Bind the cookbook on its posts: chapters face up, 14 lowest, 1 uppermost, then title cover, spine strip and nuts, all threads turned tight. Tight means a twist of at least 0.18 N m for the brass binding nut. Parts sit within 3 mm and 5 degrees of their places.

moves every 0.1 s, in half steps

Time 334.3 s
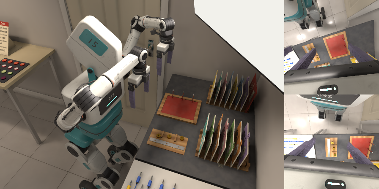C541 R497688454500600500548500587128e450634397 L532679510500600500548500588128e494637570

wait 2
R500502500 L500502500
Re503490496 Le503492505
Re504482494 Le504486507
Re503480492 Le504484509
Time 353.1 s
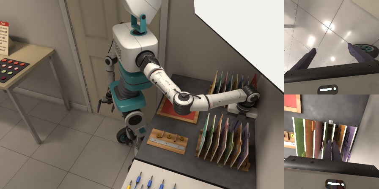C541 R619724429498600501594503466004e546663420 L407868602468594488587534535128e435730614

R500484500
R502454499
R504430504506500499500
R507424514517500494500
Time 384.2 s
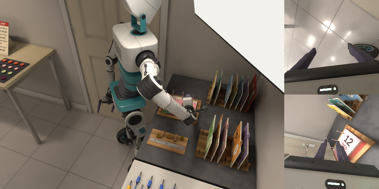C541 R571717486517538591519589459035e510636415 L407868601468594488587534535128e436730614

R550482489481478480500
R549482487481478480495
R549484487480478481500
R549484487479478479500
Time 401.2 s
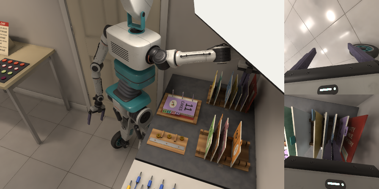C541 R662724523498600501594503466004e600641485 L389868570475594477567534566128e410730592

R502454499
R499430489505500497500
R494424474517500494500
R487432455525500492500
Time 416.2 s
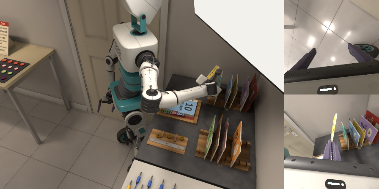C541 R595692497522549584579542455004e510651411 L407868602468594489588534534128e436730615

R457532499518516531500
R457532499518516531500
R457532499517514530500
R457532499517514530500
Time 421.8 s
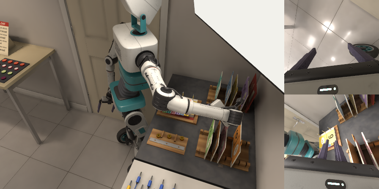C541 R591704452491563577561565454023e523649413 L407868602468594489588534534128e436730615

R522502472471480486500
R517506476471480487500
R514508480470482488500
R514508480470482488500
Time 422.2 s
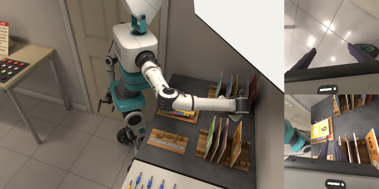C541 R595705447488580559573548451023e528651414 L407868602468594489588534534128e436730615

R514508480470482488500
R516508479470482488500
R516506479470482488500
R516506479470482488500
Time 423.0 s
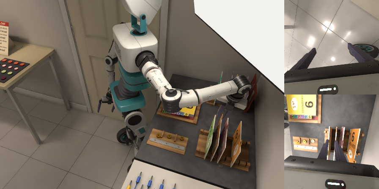C541 R602708437494599514591511461023e533654415 L407868602468594489588534534128e436730615

R515522481473484491500
R509548487481490494500
R505566493491494495500
R501566497
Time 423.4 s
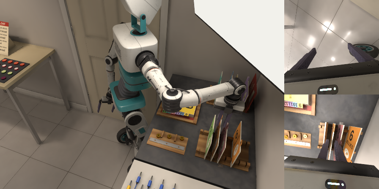C541 R604719435497600501594503467023e533653415 L407868602468594489588534534128e436730615

R498552501
R498526501
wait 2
R500500500500500500478
hold
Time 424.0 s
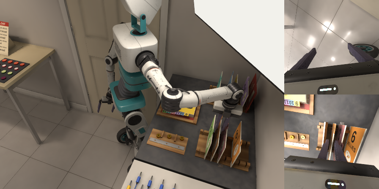C541 R604724435498600502594503467023e533653415 L407868602468594489588534534128e436730615

hold
hold
hold
hold
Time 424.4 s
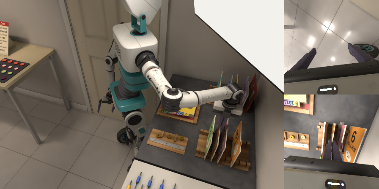C541 R604724435498600502594503467004e533653415 L407868602468594489588534534128e436730615

R501488502
R501462502
R504436507504500498500
R509426522513502494500e502508499
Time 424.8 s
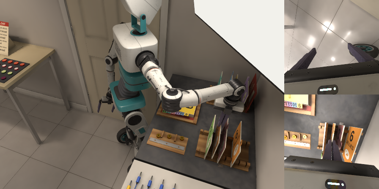C541 R604717436498600503594503467004e533653415 L407868602468594489588534534128e436730615

R515430539522502491500
R520442550530500489500
R523454556534500488500
R524458557534502488500
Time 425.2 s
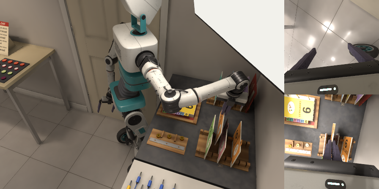C541 R608704446506597524594502467004e532654414 L407868602468594489588534534128e436730615

R521456556534502488500
R521456556534502488500
R521454556536500487500
R523454556536500487500
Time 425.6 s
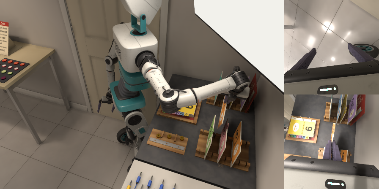C541 R612695457514588545594502466004e531653414 L407868602468594489588534534128e436730615

R522454554534502488500
R520454555534502488500
R518454556535502489500
R513460558533504495500
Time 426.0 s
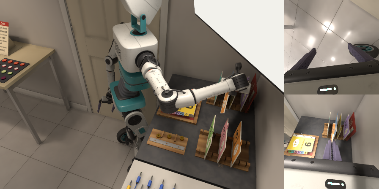C541 R617684471523569569594503466004e529653414 L407868602468594489588534534128e436730615

R502472555529508504500
R483494546520512517500
R468512536513514527500
R463522529507514532500
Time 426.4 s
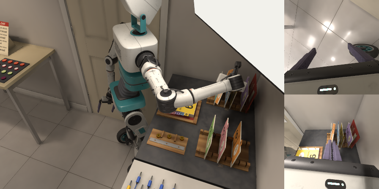C541 R615682481523559577589519459004e527652413 L407868602468594489588534534128e436730615

R464526527506514535500
R464526527505514533500
R461526526505514533500
R461526526505514533500
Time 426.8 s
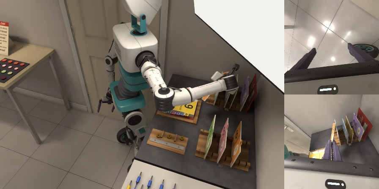C541 R607687487515561578576543451004e524650413 L407868602468594489588534534128e436730615

R460528524507514532500
R457530521509516531500
R458530519512518530500
R456532515516518528500
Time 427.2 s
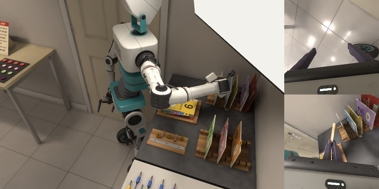C541 R598694492511559580557562447004e520646413 L407868602468594489588534534128e436730615

R454534511518518527500e465494497
R453534508519520524500e459492498
R453534503520520522500
R452536501521520521500
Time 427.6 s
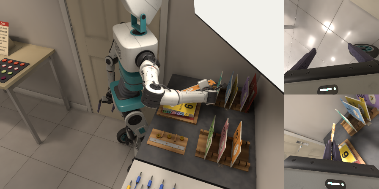C541 R587702494514549586536579450004e511644413 L407868602468594489588534534128e436730614

R453536501521520521500
R453538501520520522500
R454538502520520522500
R454536502521520521500
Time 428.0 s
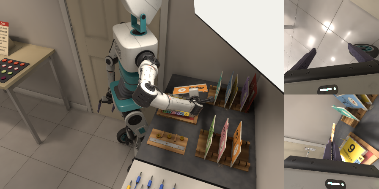C541 R577710494522537590515590460004e503644413 L407868602468594489588534534128e436730614

R453536501521520521500
R453538501521520521500
R458544501518518518500
R470550499511512513500
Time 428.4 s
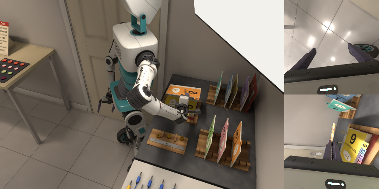C541 R567719494531526591496596474004e498647413 L407868602468594489588534534128e436730614

R484548499506506508500
R494528501
R498508501
hold
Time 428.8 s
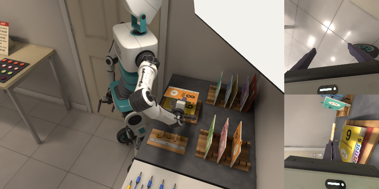C541 R565725494533524591492597477004e500651412 L407868602468594489588534534128e436730614

hold
R500510496
R501524493502500499500
R502538495
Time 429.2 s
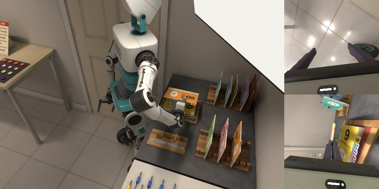C541 R565728494533524591492597478004e502652412 L407868602468594489588534534128e436730614

R502548499
R500554500
R498552501e543524497
R500532500e531512500
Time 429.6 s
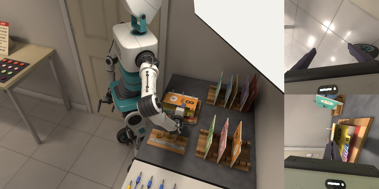C541 R566739494533524591492597478004e510659411 L407868602468594489588534534128e436730614

R500510500e512502501
hold
hold
R500500500500500500538
hold
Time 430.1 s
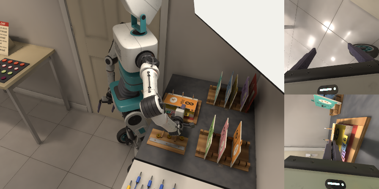C541 R566740494533524591492597477004e511659411 L407868602468594489588534534128e436730615

hold
hold
hold
hold
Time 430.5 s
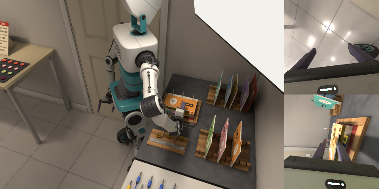C541 R566740494533524591492597477042e511659411 L407868602468594489588534534128e436730615

hold
hold
R498500496
R493500481e500490500
R488492466500500500489e498478501
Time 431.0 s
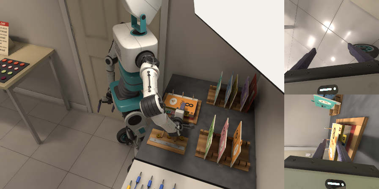C541 R565740491533524591492597477042e511658411 L407868602468594489588534534128e436730615

R489462468
R493430481502500499480
R496422493
R499432498500500500500
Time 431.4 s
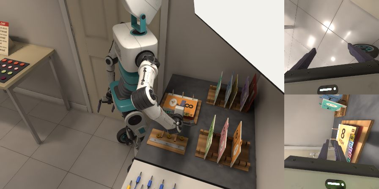C541 R563726487533524591492597477022e503648412 L407868602468594489588534534128e436730614

R500460500
R500486500
hold
hold
